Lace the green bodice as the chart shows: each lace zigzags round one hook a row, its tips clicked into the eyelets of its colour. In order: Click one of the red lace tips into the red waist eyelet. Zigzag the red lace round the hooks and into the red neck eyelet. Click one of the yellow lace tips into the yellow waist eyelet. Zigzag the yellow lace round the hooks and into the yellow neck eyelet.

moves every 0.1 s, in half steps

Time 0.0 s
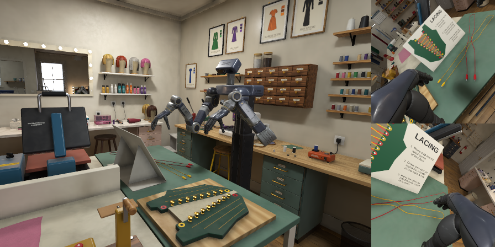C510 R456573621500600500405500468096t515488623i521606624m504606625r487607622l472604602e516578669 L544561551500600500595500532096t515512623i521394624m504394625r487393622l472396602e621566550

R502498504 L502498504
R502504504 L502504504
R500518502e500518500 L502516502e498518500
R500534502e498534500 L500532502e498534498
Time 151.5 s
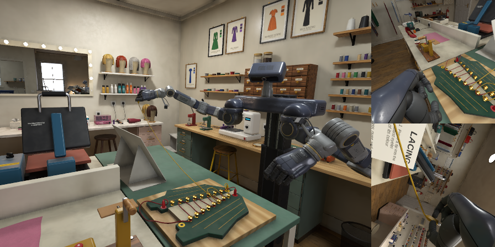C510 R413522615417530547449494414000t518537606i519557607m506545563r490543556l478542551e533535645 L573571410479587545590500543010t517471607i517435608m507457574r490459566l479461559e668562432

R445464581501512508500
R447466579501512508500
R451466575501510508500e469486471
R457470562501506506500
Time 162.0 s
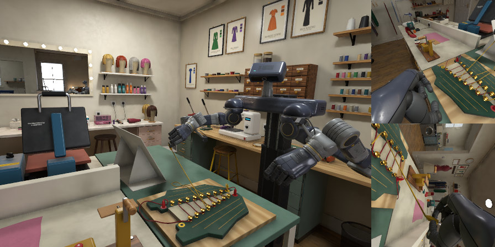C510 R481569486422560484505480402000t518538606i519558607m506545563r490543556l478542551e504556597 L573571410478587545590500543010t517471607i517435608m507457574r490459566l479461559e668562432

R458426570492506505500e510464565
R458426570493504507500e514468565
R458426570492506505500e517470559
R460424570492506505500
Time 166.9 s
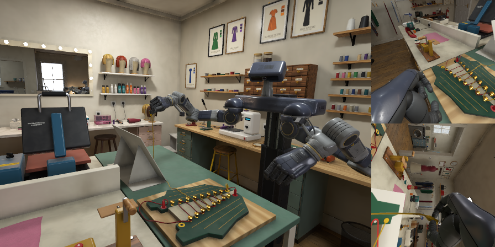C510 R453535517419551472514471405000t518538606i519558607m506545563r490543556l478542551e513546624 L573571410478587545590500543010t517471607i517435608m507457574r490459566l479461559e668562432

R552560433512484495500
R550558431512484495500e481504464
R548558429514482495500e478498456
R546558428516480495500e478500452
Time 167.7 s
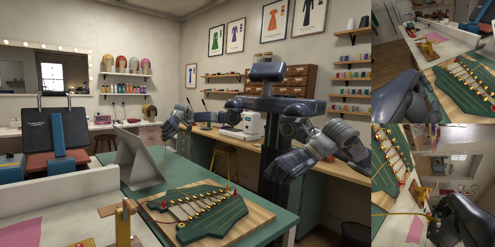C510 R473562483433565464540491409000t518538606i519558607m506545563r490543556l478542551e504547602 L573571410479587545590500543010t517471607i517435608m507457574r490459566l479461559e668562432

R537556424517478492500e487506421
R536558428517476492500e493510420
R532562433517476492500e497512420
R529572443510486495500t503520487i504480484
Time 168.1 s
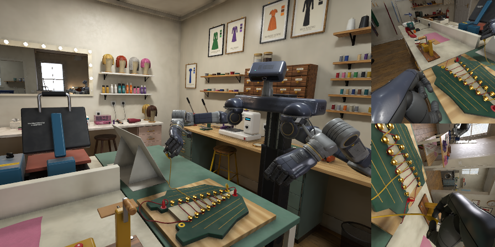C510 R480577467443573463555499416000t518538606i519558607m506545563r490543556l478542551e502549584 L573571410479587545590500543010t517471607i517435608m507457574r490459566l479461559e668562432

R526584455
R523592468500500500500
R522598476e510544475
R526594472
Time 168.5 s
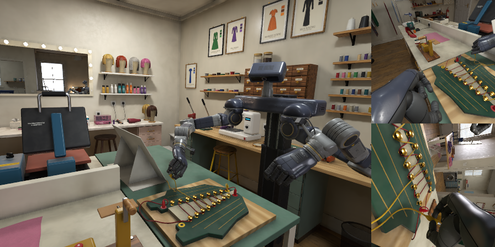C510 R485595460444574463555500416000t518537606i519558607m506545563r490543556l478542551e504558577 L573571410479587545590500543010t517471607i517435608m507457574r490459566l479461559e668562432

R529582463
R540554450
R549526439
R552508435e518494432
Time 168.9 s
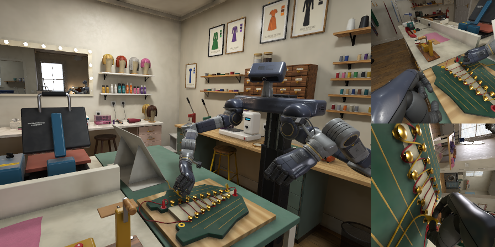C510 R494609447444574463555500416000t518537606i519558607m506545563r490543556l478542551e507565566 L573571410479587545590500543010t517471607i517435608m507457574r490459566l479461559e668562432

R552500433e522490430
R552496433e527494425
R552498433e532492429
R550496431
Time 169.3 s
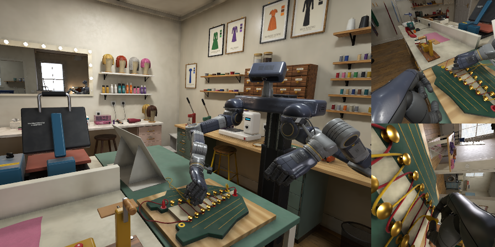C510 R506609431444574463555500416000t518537606i519558607m506545563r490543556l478542551e513562550 L573571410479587545590500543010t517471607i517435608m507457574r490459566l479461559e668562432

R550498433
R549502439
R543506446
R536510455
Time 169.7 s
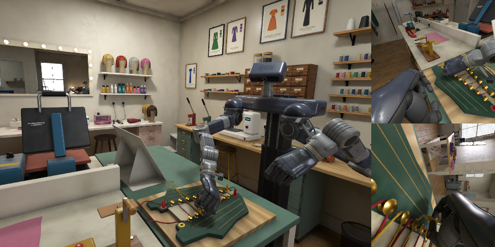C510 R515610418444574463555500416000t518537606i519558607m506545563r490543556l478542551e523562535 L573571410478587545590500543010t517471607i517435608m507457574r490459566l479461559e668562432

R529510463
R518506482
hold
R500498504
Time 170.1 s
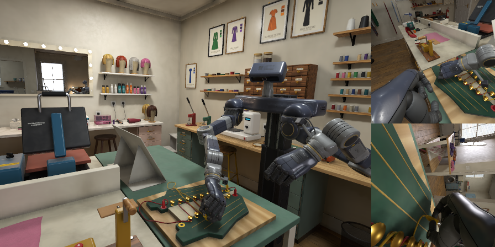C510 R519611413444574463555500416000t518537606i519558607m506545563r490543556l478542551e529562530 L573571410478587545590500543010t517471607i517435608m507457574r490459566l479461559e668562432

hold
hold
R482498500498500502500
R460498498
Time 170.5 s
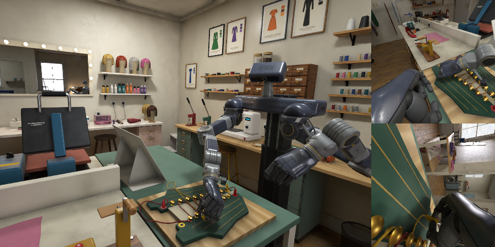C510 R517611413443573463555500416000t518537606i519558607m506545563r490543556l478542551e529562530 L573571410478587545590500543010t517471607i517435608m507457574r490459566l479461559e668562432

R452494504
R457488516
R459482536e467494529
R463482552e452496547
